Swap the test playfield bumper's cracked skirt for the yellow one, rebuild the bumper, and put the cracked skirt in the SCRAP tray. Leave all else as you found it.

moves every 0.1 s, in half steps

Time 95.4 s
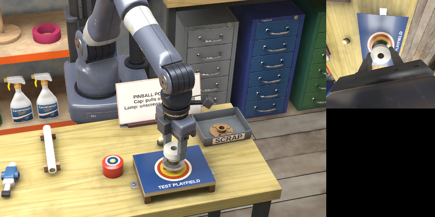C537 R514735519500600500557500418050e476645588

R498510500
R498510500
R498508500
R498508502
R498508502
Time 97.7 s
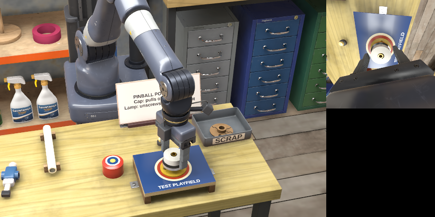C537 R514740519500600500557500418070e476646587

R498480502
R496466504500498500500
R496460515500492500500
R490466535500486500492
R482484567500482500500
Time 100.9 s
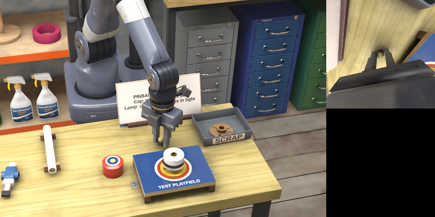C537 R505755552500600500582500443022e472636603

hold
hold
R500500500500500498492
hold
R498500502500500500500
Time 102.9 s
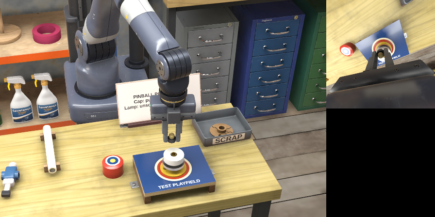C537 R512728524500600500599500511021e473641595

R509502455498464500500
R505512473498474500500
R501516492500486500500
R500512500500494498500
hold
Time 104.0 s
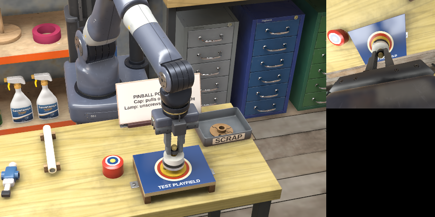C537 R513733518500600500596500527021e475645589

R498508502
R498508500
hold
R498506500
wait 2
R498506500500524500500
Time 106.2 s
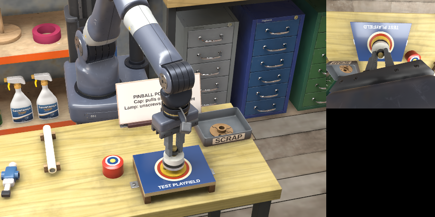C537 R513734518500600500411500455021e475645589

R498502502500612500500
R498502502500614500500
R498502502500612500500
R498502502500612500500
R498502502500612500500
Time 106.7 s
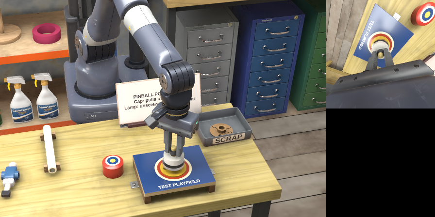C537 R513734518500600500417500555021e475645589

R498502502500612500500
R498500502500610500500
R500500502500612500500
R500500502500612500500
R500500502500610500500
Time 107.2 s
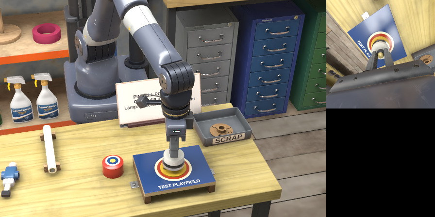C537 R513734518500600500505500600021e475645589

R500500502500610500500
R500500500500608500500
R500500500500590500500
R500500500500566500500
R500500500500538500500
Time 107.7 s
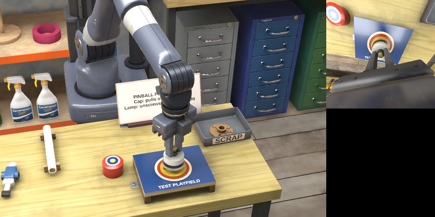C537 R513734519500600500576500565021e475645589

hold
hold
R500500500500500500512
hold
hold
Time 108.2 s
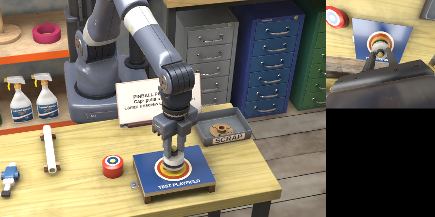C537 R514734518500600500578500563033e476645588

hold
R498498502500494500500
R498498502500472500500
R498498502500446500500
R498498500500420498500
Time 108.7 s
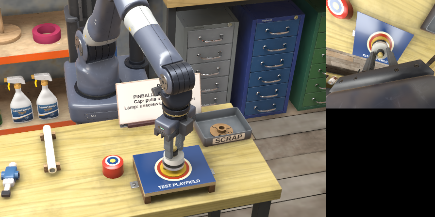C537 R514734518500600500557500582033e476645588

R498498500500400498500
R496498502498390500500
R498498502498390500500
R498498502500390500500
R498500500502388500500
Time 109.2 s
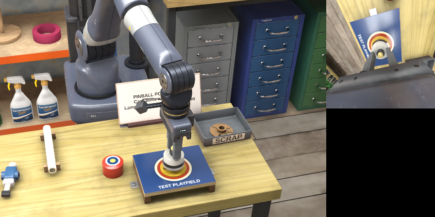C537 R513734519500600500459500591033e475645589

R498500500500388500500
R498498502500390498500
R498498502500390498500
R498498500500392500500
R498498500500390500500
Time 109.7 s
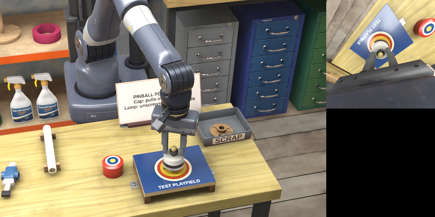C537 R513734518500600500401500511033e475645589

R498498502500388500500
R498500502500388500500
R498500502500390500500
R498498500500390500500
R498498500500390500500
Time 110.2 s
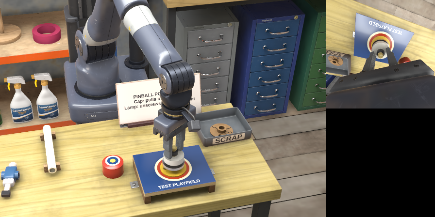C537 R513734518500600500433500426033e475645589

R498498502500390500500
R498498502500390500500
R498498502500388500500
R498500500500390498500
R498500500500390498500
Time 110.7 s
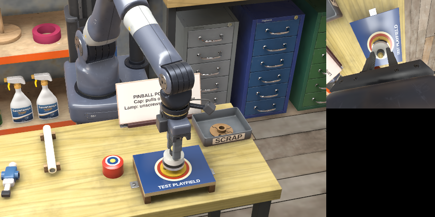C537 R513734518500600500539500408033e475645589

R498498502500388500500
R498498502500388500500
R500498500500390500500
R498498500500388500500
R498498502500392498500
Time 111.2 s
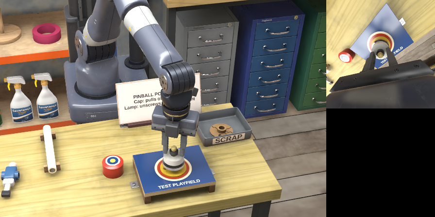C537 R513734518500600500599500488033e476645588

R498498502500408498500
R498498502500432500500
R498498500500462500500
hold
hold
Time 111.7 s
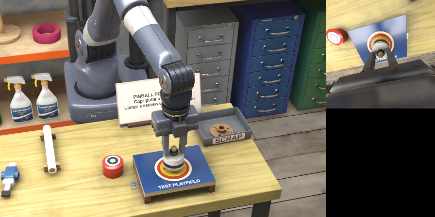C537 R513734518500600500596500530033e475645588

R498500502498500500492
hold
R498498502500500500492
R498498502500500500492
hold
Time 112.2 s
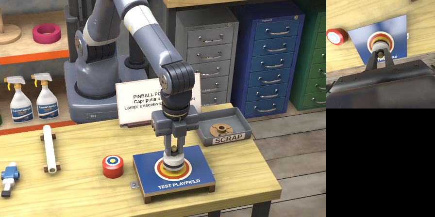C537 R513734518500600500595500530022e476645589

R498498500500500500492
hold
hold
R498498500500528498500
R498498502500556500500
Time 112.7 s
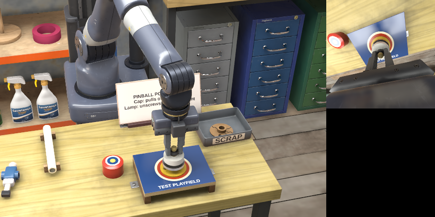C537 R513734518500600500599500516021e475645589

R498498502500582500500
R498498502500600500500
R498498500500608500500
R498498500500610500500
R498498500500612500500
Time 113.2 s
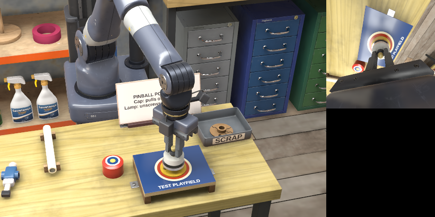C537 R513734518500600500570500429021e475645588

R498498500500610500500
R498498502500612500500
R498498502500610500500
R498498502500610500500
R498498500500610500500
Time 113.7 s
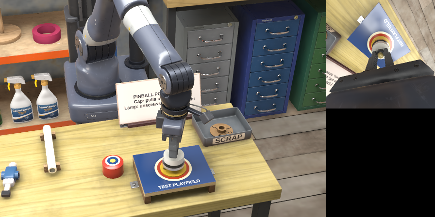C537 R513734518500600500474500404021e475645589

R498498500500612500500
R498498500500612500500
R498498500500612500500
R498498500500610500500
R498498502500610500500
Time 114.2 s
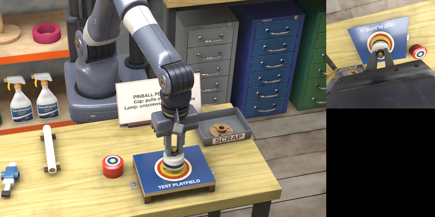C537 R513734518500600500403500474021e475645589

R498498502500610500500
R498498502500612500500
R498498500500610500500
R498498500500610500500
R498498500500606500500
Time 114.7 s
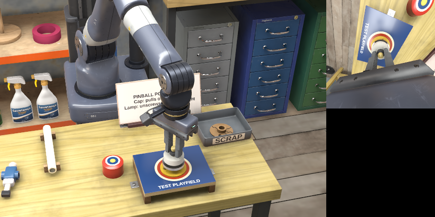C537 R513735518500600500429500570021e475645589

R498498500500578500500
R498498502500552500500
R498498502500540500500
R498498502502538500500
R498498500502536500500
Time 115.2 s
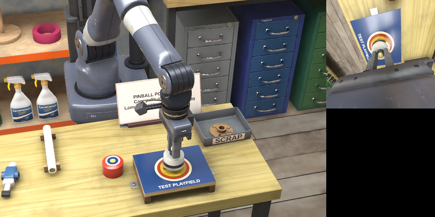C537 R513735518500600500470500595021e475645589

R498498500500540500500
R498498500500566500500
R498500502500596500500
R498500502500608500500
R498500502502608500500
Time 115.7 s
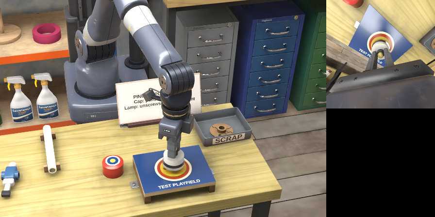C537 R513735518500600500544500590021e475645589

R498500500500590500500
R498500500500570500500
R498500500500538500500
R498498500500512500500
hold
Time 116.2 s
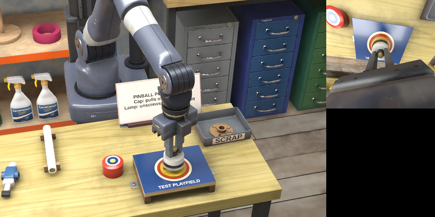C537 R513735518500600500577500563021e476645588

hold
R498498500500500500512
hold
hold
R498500502
R498500502500486500500
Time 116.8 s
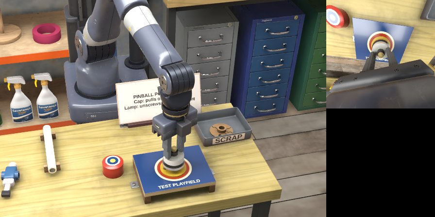C537 R513735518500600500577500563033e476645588

R500498502500460500500
R500498502500432498500
R498498502500408498500
R496498502500394500500
R498498500500390500500
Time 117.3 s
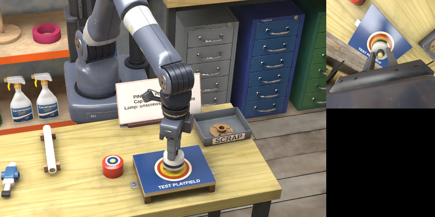C537 R513735519500600500520500598033e475645589

R498498500500390500500
R498498502500390500500
R498498502500390500500
R498500502500388500500
R498500500500388500500
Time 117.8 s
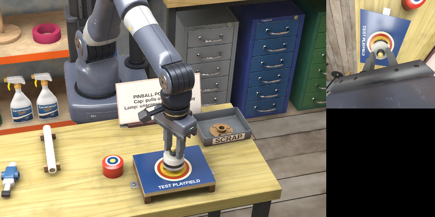C537 R513735519500600500426500567033e476645589

R498498500500390500500
R498498500500392500500
R498498502500390500500
R498498502500388500500
R498498502500388500500
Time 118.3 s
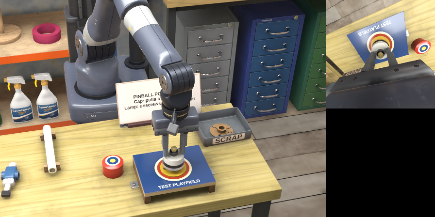C537 R513735518500600500405500470033e476645589

R498498500502388500500
R498498500502392500500
R498498502500390498500
R498498502500388498500
R498498502500388500500
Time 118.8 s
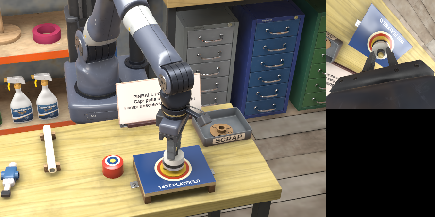C537 R513734519500600500479500402033e475645588

R498500500500390500500
R498498500500390500500
R498498502500390500500
R500498502500388498500
R498498502500390498500
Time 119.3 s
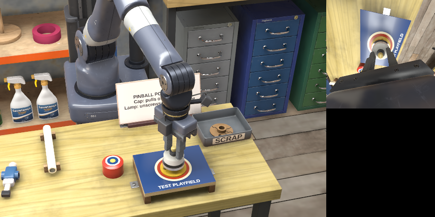C537 R513735519500600500566501425033e476645588

R498498500498392500500
R498498500498390500500
R498498502500400500500
R498498502500418500500
R498500500500446498500
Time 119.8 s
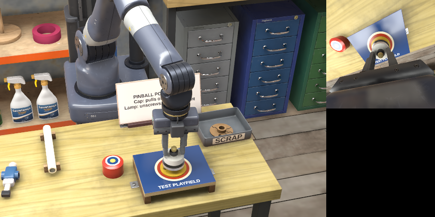C537 R513734518500600500598500519033e476645589

R498500500500476498500
R498498502500494500500
hold
R498498500500502500492
hold
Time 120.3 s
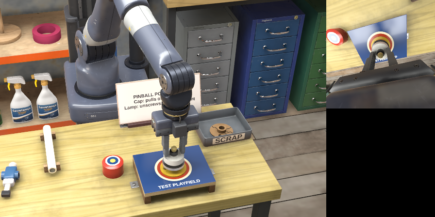C537 R513734518500600500596500530030e475645589

hold
R498498502500500500492
hold
R498498502500500500492
hold
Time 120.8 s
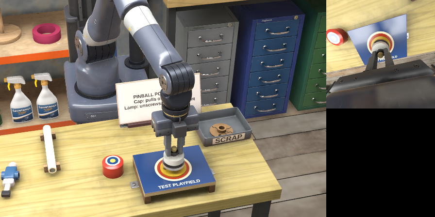C537 R513735518500600500596500529021e476645588

hold
R498498502500526500500
R498500502500556500500
R498500502500582500500
R498500502500600500500
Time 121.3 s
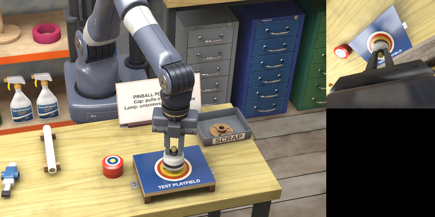C537 R513735518500600500599500483021e476645588

R498500502500608500500
R498500502500612500500
R498500502500612500500
R500500502500612500500
R500500502500610500500
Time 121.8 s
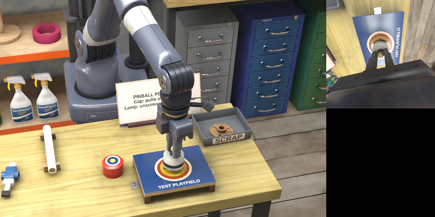C537 R513735518500600500534500406021e475645588

R500500502500610500500
R500500502500608500500
R500500502500610500500
R500500500500612500500
R500500500500610500500
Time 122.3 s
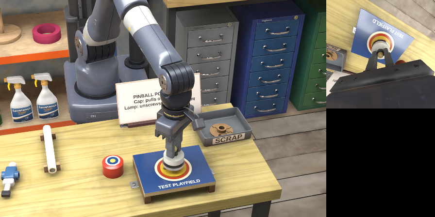C537 R513735519500600500436500423021e476645588

R500500500500612500500
R500500500500610500500
R500500500500610500500
R500500500500610500500
R498500500500610500500
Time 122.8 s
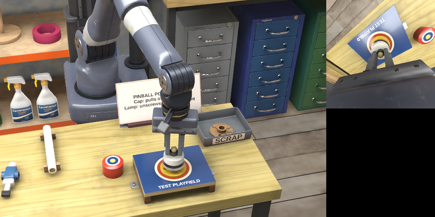C537 R513735519500600500401500516021e476645588

R498500500500610500500
R498500500500610500500
R498500500500610500500
R498500500500610500500
R498500500500610500500
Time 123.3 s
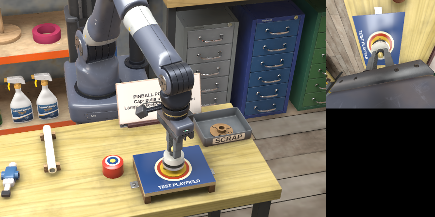C537 R514735519500600500464500593021e475645588

R498500500500612502500
R498500500500610502500
R498500500500612500500
R498500502500608500500
R498500502500590500500
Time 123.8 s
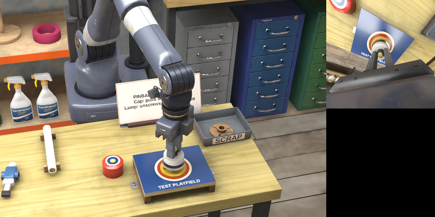C537 R514735518500600500553500585021e476645588

R498500502500568500500
R498500502500540500500
hold
hold
R498500502500500500512
